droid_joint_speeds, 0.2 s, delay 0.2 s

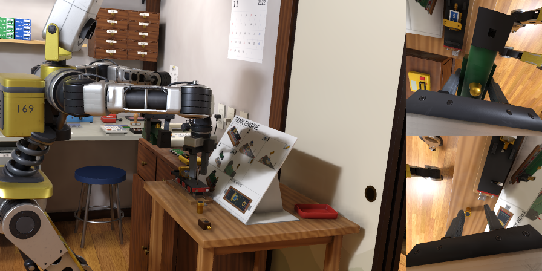R joints 94 38 -103 100 -88 79 -52, 452 -155 115, 0 0 -100, 92 38 0, 44. L joints 94 37 -91 105 -87 90 -29, 428 130 171, -1 0 -100, -100 10 1, 56. Torso joints 359. Base. Camera -321 -1549 537, 48 86 -19, 88 -48 7

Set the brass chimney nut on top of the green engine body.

[-0.18, 0.19, -0.10, 0.04, -0.22, -0.21, -0.24, 0.60, -0.09, -0.74, -0.02, -0.81, -0.06, -0.05, -0.08, 0.59, 0.006, 0.000, 0.000, 0.00]
